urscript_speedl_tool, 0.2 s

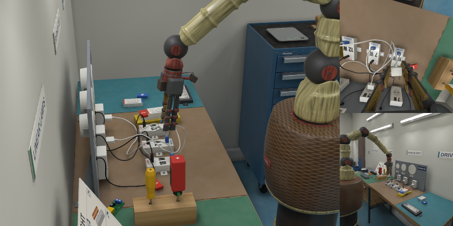R -13 799 1469, -11 99 -7, 40 -2 -92, 34. Base. Camera 982, 0 46 89, 100 0 0

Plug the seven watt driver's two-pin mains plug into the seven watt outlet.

speedl(in_tool([-0.270, -0.003, 0.023, 0.11, -0.01, 0.88]), a=5)
rq_move(255)
set_base([0.000, 0.000, 0.00])
